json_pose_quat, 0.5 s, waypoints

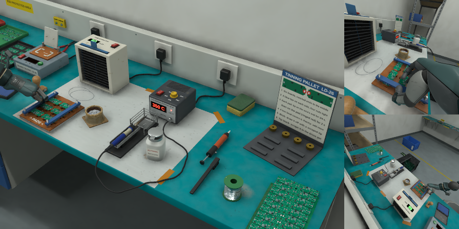R 511 649 42, -16 47 -87, 94 33 0, 12, tips 17 28 107, 17 66 108, 6 44 73. Base. Camera 1809 244 917, -63 49 -60, 61 79 0
{"arm": {"position": [0.511, 0.649, 0.042], "rotation": [0.208, -0.557, -0.790, -0.149], "gripper": 0.012, "thumb": [0.017, 0.028, 0.107], "index": [0.017, 0.066, 0.108], "middle": [0.006, 0.044, 0.073]}, "base": [0.000, 0.000, 0.000]}

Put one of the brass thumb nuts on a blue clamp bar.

{"arm": {"position": [0.512, 0.649, 0.100], "index": [0.017, 0.065, 0.108], "middle": [0.006, 0.044, 0.074]}}
